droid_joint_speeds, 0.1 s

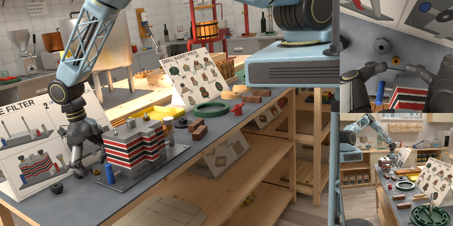R joints -56 64 -31 86 40 49 94, 634 424 27, -11 -7 -99, 9 -99 6, 41, tips 0 -34 158, 30 121 160, 0 30 160, -30 122 160. Torso joints 659. Base. Camera -110 1036 472, 54 -79 -30, -84 -52 -13

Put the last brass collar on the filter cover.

[-0.03, 0.08, -0.05, -0.03, 0.11, 0.00, -0.05, 0.86, 0.000, 0.014, 0.001, 0.000, 0.000, 0.000, 0.000, -0.027, 0.000, 0.000, 0.000, 0.000, -0.009, 0.000, 0.000, 0.00]
